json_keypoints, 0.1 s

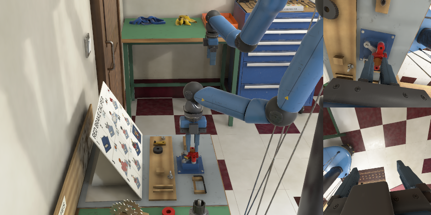R 242 -703 175, 0 0 -100, 0 -100 0, 94. L 409 -17 80, 0 12 -99, -100 2 0, 20. Base. Camera 556 1164 881, -2 -88 -47, -100 3 -1
{"right": {"points": [242.4, -703.2, 294.8, 242.2, -646.2, 174.8, 242.3, -760.2, 174.8]}, "left": {"points": [408.6, -31.1, 199.1, 389.2, -16.4, 79.9, 428.9, -17.3, 80.0]}, "base": [0.0, 0.0, 0.000]}

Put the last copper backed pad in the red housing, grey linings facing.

{"right": {"points": [242.2, -703.0, 294.9, 242.2, -646.1, 174.9, 242.2, -760.1, 175.0]}, "left": {"points": [409.4, -27.7, 199.2, 399.3, -16.5, 79.7, 419.3, -16.9, 79.7]}, "base": [0.0, 0.1, 0.000]}
